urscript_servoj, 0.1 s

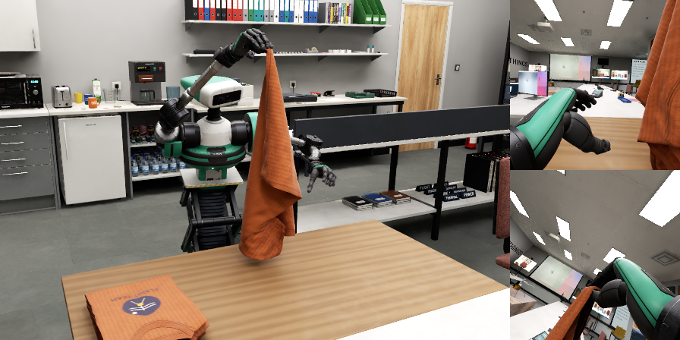R joints 127 3 -56 46 38 -31 36, 681 60 787, 86 41 -30, 27 13 95, 0, tips 15 38 125, 22 51 126, 3 51 126, -12 46 122, -27 49 109. L joints -16 72 15 122 -16 -17 127, 566 313 252, 71 -51 -49, -70 -40 -59, 78, tips 15 0 125, 21 -93 126, 4 -93 126, -12 -93 122, -27 -92 108. Torso joints 203. Base. Camera 2288 -463 819, -92 28 -26, 28 96 1
servoj([2.2103, 0.0562, -0.9792, 0.8094, 0.6587, -0.5495, 0.6271]) # right
rq_move(255) # right
set_thumb([0.015, 0.038, 0.125]) # right
set_index([0.022, 0.051, 0.126]) # right
set_middle([0.003, 0.051, 0.126]) # right
set_ring([-0.012, 0.046, 0.122]) # right
set_little([-0.027, 0.049, 0.109]) # right
servoj([-0.2760, 1.2637, 0.2694, 2.1345, -0.2864, -0.2884, 2.2228]) # left
rq_move(48) # left
set_thumb([0.015, 0.000, 0.125]) # left
set_index([0.021, -0.093, 0.126]) # left
set_middle([0.004, -0.093, 0.126]) # left
set_ring([-0.012, -0.093, 0.122]) # left
set_little([-0.027, -0.092, 0.108]) # left
set_torso([0.203])
set_base([0.000, 0.000, 0.0000])

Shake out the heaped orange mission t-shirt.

servoj([2.2088, 0.0581, -0.9791, 0.8130, 0.6569, -0.5499, 0.6295]) # right
set_thumb([0.020, 0.078, 0.104]) # right
set_index([0.019, 0.027, 0.114]) # right
set_middle([0.005, 0.039, 0.120]) # right
set_little([-0.027, 0.050, 0.109]) # right
servoj([-0.1286, 1.0195, 0.0839, 2.1941, -0.4544, -0.3871, 2.2376]) # left
rq_move(47) # left
set_middle([0.004, -0.094, 0.126]) # left
set_ring([-0.012, -0.094, 0.122]) # left
set_little([-0.028, -0.095, 0.107]) # left
set_base([0.000, 0.000, -0.0001])
